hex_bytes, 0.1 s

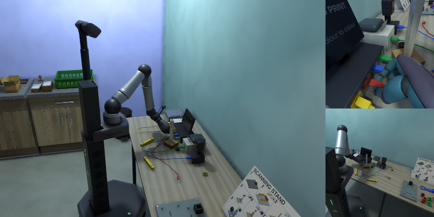R 106 1057 1797, 63 75 20, 33 -2 -95, 3, tips 15 35 124, 16 61 125, 7 45 63, -10 43 56, -22 42 51. Base. Camera 1096, 1 43 90, 100 -2 0

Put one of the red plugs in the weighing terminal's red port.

8197F2814800800800FFF8038197F38077F17F7800800800800800800800800800800800800
